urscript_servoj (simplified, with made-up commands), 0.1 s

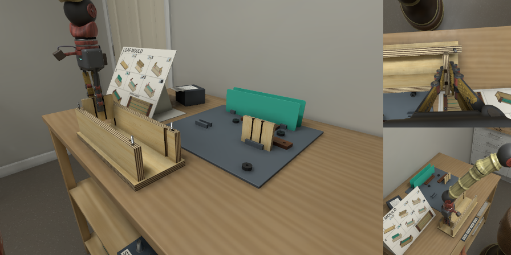R joints -33 19 34 91 0 36 31, 497 308 108, 0 0 -100, -3 100 0, 11. Torso joints 309. Base. Camera 284 -418 325, 59 70 -40, 76 -65 -1
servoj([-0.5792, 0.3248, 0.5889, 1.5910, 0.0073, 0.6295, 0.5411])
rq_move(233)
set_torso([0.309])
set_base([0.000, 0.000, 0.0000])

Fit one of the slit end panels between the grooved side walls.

servoj([-0.5791, 0.3540, 0.6108, 1.5837, 0.0091, 0.5778, 0.5391])
rq_move(255)
set_base([0.000, 0.000, 0.0002])
